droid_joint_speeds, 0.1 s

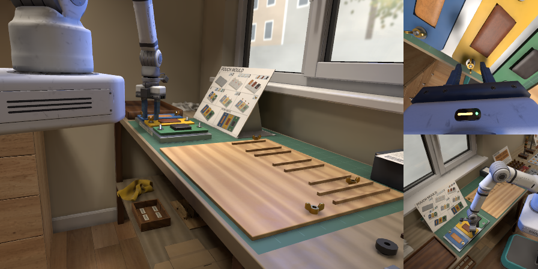R joints -37 53 105 1 22 13, 470 316 61, 0 1 -100, 40 -92 -1, 44. Torso joints 610. Base. Camera -95 -633 270, 64 73 -24, 76 -65 5

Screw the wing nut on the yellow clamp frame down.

[-0.01, -0.07, 0.08, 0.01, -0.01, -0.77, 0.60, 0.000, 0.000, 0.000, 0.00]
